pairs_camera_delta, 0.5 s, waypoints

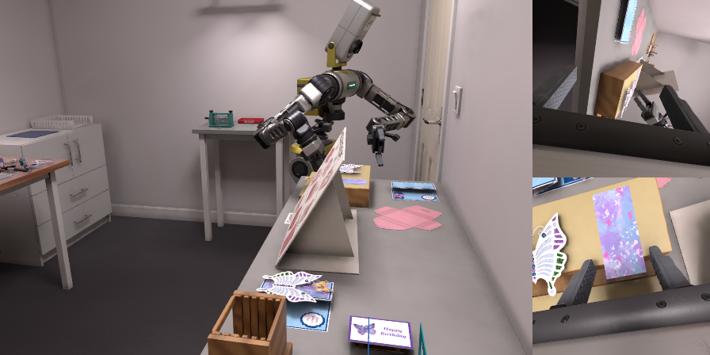R 217 -19 1472, 59 80 8, -24 27 -93, 71. L 465 -105 1773, -7 59 -81, -10 -81 -58, 110. Base. Camera 488, -2 -96 -28

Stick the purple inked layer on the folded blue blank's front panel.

R: position x=+3 y=+18 z=+5 rotation rx=+0.1 ry=-0.3 rz=-0.2 | L: position x=+0 y=+0 z=+0 rotation rx=+0.1 ry=+0.0 rz=+0.0 | base forward=+0 left=+0 turn_left=+0.0
